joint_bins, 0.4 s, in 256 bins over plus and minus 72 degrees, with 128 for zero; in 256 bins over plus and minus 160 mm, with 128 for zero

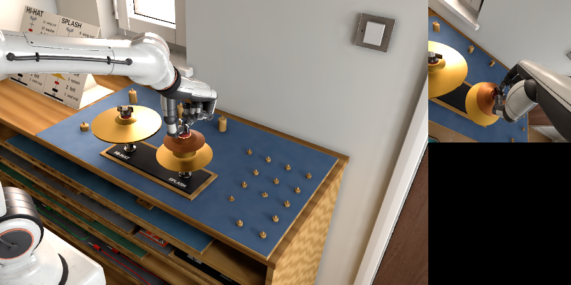R joints 23 -19 124 9 47 -47, 504 -107 176, 3 -1 -100, 100 0 3, 3, tips 24 49 154, 26 82 156, 9 64 90, -15 61 79, -31 59 72. Torso joints 365. Base. Camera -180 -644 752, 68 45 -58, 56 -83 2

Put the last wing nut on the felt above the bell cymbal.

128 128 128 128 128 128 4 128 122 131 127 133 130 128 128 128 128 128 128 127 128 129 128 128 128 128
